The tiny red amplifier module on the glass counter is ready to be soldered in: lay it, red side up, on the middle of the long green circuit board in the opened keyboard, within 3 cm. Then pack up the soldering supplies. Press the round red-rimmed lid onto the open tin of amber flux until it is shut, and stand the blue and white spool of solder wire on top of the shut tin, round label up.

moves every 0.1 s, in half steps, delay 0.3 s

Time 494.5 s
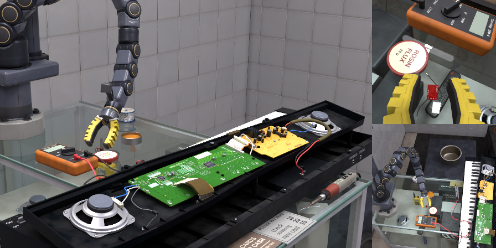C518 R449638624475559424405500531034e464563681

hold
hold
R498502501
R497504499
R497506499
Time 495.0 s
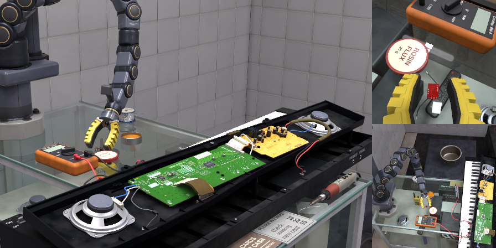C518 R449638624475559424405500531034e464563681

R500506500
hold
R500500500
hold
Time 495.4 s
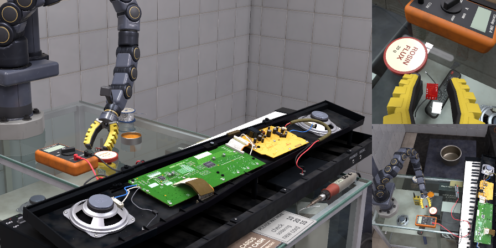C518 R449639624475559424405500531034e464564680

hold
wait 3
R500500500500500500475
hold
hold
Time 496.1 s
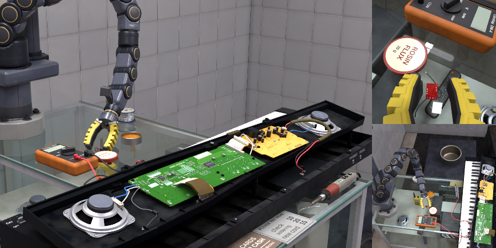C518 R449639624475559424405500531034e463564681

R500500500
hold
hold
R500500500500500500497
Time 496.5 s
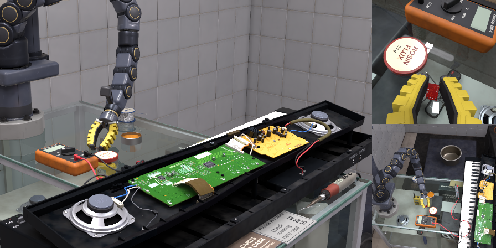C518 R449639624475559424405500531013e463564681

hold
hold
hold
hold
R500492500
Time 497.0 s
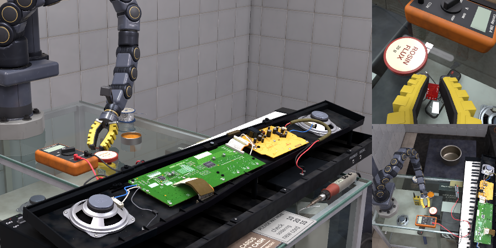C518 R449639624475559424405500531013e464564681

R500484500
R500486500
hold
hold
hold
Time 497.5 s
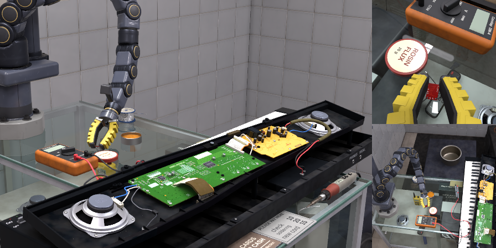C518 R449637624475559424405500531013e463562681

R500488500
R502474499
R505458493500498500500
R514446484
R532446461500496500500
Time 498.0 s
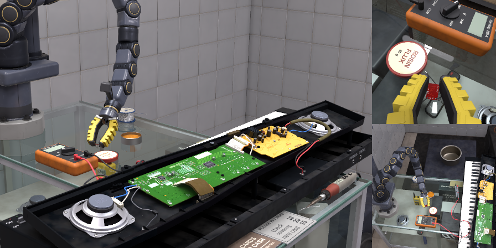C518 R449635624475559424405500531013e463560681

R545456439501492502500
R555462427501490502500
R556468424501490502500
R557470423502490499500
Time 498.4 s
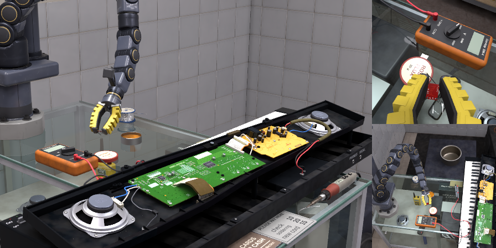C518 R454624618477560423404500529013e464549674

R557470423502492499500
R560470424500490500500
R557470423501490502500
R560474424503488501500
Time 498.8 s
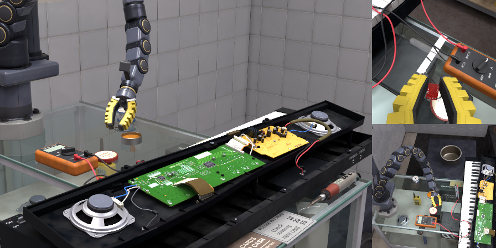C518 R466617601481560422403499522013e467542657

R559478422501484502500
R561488422500480500500
R560498420503478501500
R563506421504474503500
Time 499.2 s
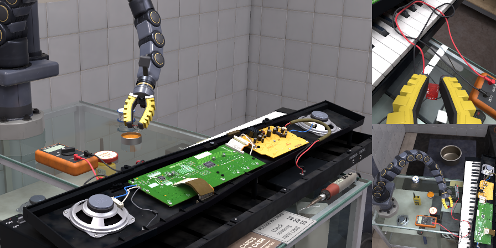C518 R477611587485561422401497516013e468539644

R563510421504470503500
R561512422504470503500
R564512422505470502500
R563510421504470500500
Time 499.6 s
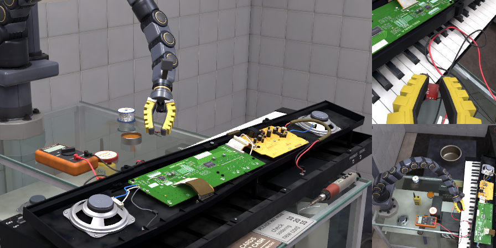C518 R492609567498562421400495498013e468542624

R560512424503470501500
R553512432503472501500
R546510445501476502500
R534506460501484502500
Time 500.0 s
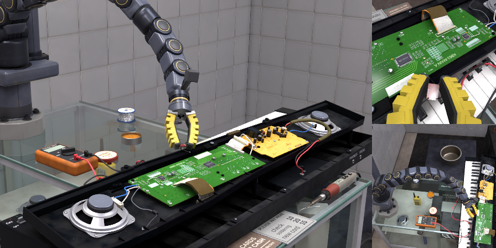C518 R505611550513564424403493477013e468549608

R521506476500490500500
R511502490499494498500
R504502498
hold
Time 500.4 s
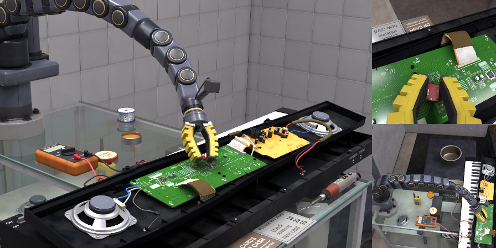C518 R513612539522566428407492464013e468557601

hold
hold
hold
R502502499
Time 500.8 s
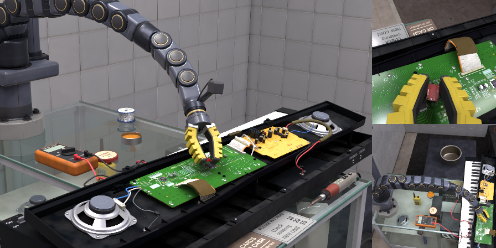C518 R514613538524565428408492462013e468557601

hold
hold
hold
R496510493
R494518488
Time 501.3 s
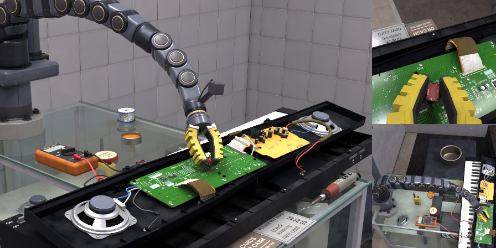C518 R514613538524565428408493462013e468558601

R493518490
R498512496
hold
hold
hold
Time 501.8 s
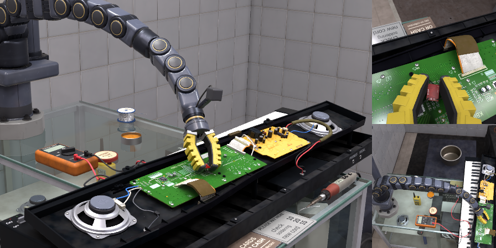C518 R513616537524565428408493463013e467561599

hold
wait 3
R500498500503500501516
hold
R500500500500500500500
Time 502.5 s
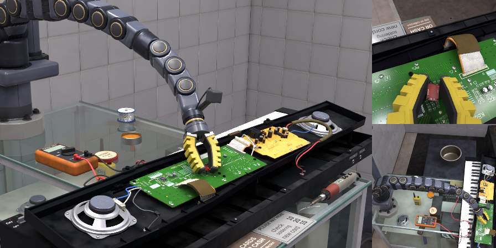C518 R513617536524565428408493462013e467561599

hold
R500500500
hold
hold
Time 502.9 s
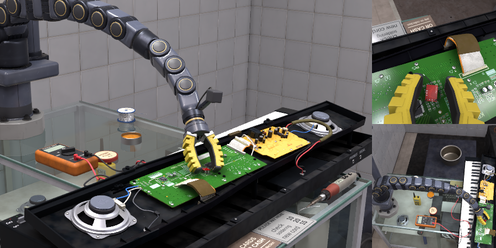C518 R513616537524566428408493462028e467561599

R498480501
R495464507500500500505
R482464527499502498500
R466478547499504498507
R451486563500506500500
R441494573500508500506
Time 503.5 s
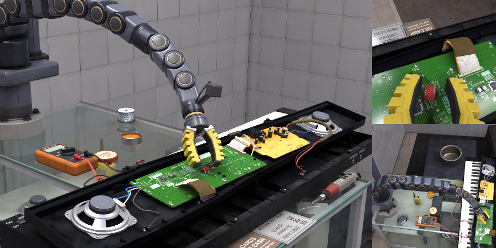C518 R512612538524565428408493463035e467553601

R435498579499510498500
R435498579499510498506e486474586
R435500579500510500500
R432504582498510501503
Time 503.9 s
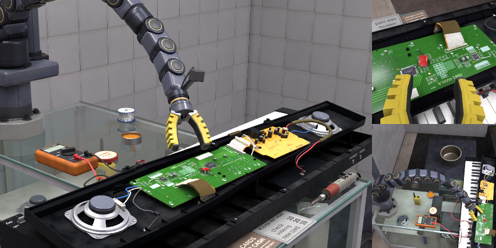C518 R501609552522564427406494466051e463541613

R432510578497514499500
R436520578498516496500
R440530576496518497500e501528594
R444536574496520497500e507530580
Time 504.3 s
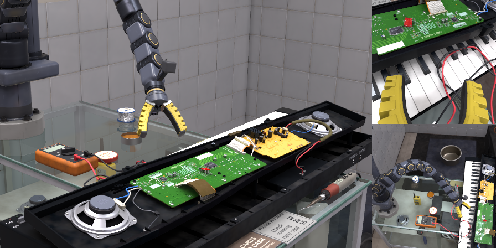C518 R487609569518563424404494473063e461541635

R444542576496522497500e507534575
R444544574496522497504
R444546574496522497500
R442546575496522497500
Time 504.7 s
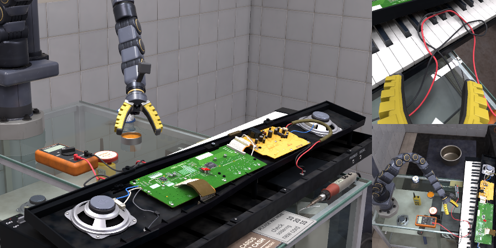C518 R476615583510561422401496484063e461546650

R450540569496520497500
R458534558497516499500
R467526541497512499500
R478518527499510498500
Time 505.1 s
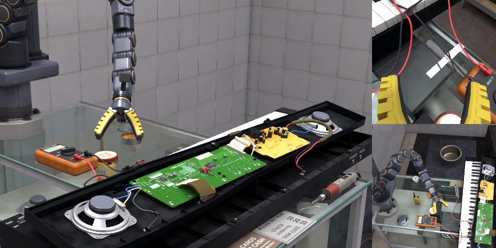C518 R463624598500559419400499499068e460555667

R488510515500506500500
R495504507
hold
hold
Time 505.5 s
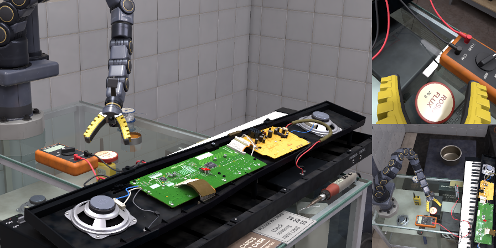C518 R456630608493558419400501509068e460561676

R500514500
R500530500500500500496
R498536501
R499536503500500500497
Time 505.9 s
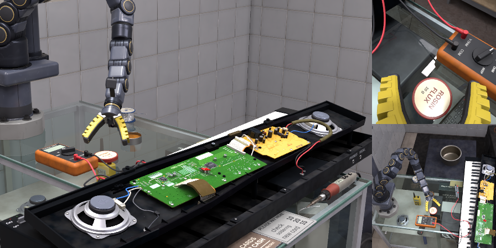C518 R455631609492558419400500510068e460562675

R501528502
R501516502
R500506500
hold
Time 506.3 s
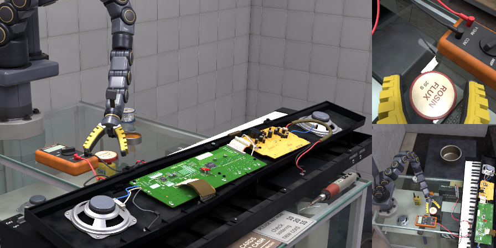C518 R455639609491557419401500510065e460567673

hold
hold
R499498498500500500482
hold
R500500500
